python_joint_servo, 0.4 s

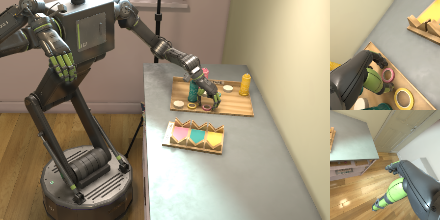R joints 117 81 -71 117 92 -98 36, 375 -361 412, 0 0 -100, 100 0 0, 96, tips 15 -12 123, 21 106 124, 4 106 125, -13 107 122, -28 104 102. L joints 22 38 -22 100 18 -76 44, 526 326 26, 2 1 -100, -94 -34 -2, 51, tips 15 -14 124, 23 -79 125, 7 -80 125, -10 -40 66, -21 -39 60. Torso joints 411. Base. Camera 1393 -1064 1081, -52 65 -56, 75 65 5
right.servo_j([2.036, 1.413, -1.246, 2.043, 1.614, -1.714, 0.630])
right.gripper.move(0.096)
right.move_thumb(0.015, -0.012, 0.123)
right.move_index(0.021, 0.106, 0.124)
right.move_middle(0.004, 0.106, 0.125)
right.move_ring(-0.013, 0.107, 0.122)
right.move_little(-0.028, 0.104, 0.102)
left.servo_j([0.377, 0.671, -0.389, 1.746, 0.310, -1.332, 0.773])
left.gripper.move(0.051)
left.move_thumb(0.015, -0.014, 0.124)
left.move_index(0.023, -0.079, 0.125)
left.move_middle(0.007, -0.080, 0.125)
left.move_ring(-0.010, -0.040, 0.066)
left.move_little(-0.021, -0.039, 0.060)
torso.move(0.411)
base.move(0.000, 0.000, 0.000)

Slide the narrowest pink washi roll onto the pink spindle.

right.servo_j([2.035, 1.411, -1.246, 2.043, 1.613, -1.714, 0.630])
left.servo_j([0.368, 0.665, -0.393, 1.726, 0.299, -1.307, 0.774])
left.gripper.move(0.027)
left.move_thumb(0.015, -0.021, 0.124)
left.move_index(0.023, -0.072, 0.125)
left.move_middle(0.007, -0.072, 0.125)
left.move_ring(-0.011, -0.040, 0.066)
